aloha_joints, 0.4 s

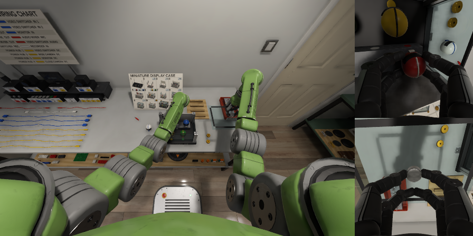R joints 17 12 65 33 56 -143 -51, 568 -347 222, 0 0 -100, 0 100 0, 20, tips 18 -17 145, 18 19 146, -18 5 141, -18 -4 141. L joints -24 32 9 56 111 134 61, 572 65 94, 0 35 -94, 0 94 35, 30, tips 19 22 146, 18 -24 146, -18 -24 146, -18 23 146. Torso joints 782. Base. Head 0 55. Camera 107 -2 818, 57 0 -82, 0 -100 0
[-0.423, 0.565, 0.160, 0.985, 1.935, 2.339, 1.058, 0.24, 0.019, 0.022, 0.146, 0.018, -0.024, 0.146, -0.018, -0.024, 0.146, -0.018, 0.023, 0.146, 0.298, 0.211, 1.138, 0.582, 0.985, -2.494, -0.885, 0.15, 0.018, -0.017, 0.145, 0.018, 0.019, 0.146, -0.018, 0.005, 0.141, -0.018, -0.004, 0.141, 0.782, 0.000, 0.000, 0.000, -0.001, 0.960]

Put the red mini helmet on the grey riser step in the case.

[-0.422, 0.514, 0.311, 1.002, 1.760, 2.556, 0.854, 0.34, 0.019, 0.030, 0.146, 0.018, -0.030, 0.146, -0.018, -0.030, 0.146, -0.018, 0.029, 0.146, 0.298, 0.210, 1.144, 0.579, 0.988, -2.499, -0.882, 0.04, 0.018, 0.018, 0.125, 0.019, -0.031, 0.109, -0.018, -0.028, 0.116, -0.018, 0.028, 0.116, 0.782, 0.000, 0.000, 0.000, -0.003, 0.960]
